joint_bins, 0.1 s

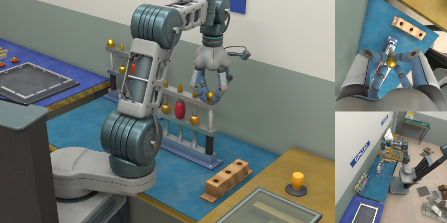R joints 78 -72 18 85 0 77 -152, 495 -201 1042, 0 0 -100, -83 56 0, 31, tips 0 -26 156, 25 0 156, 0 25 157, -26 0 157. Torso joints 583. Base. Camera -829 -721 1709, 80 40 -45, 45 -90 -1

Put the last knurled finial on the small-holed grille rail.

128 128 128 128 128 128 119 55 128 128 128 129 128 128 128 129 128 127 128 128 128 128 128 128
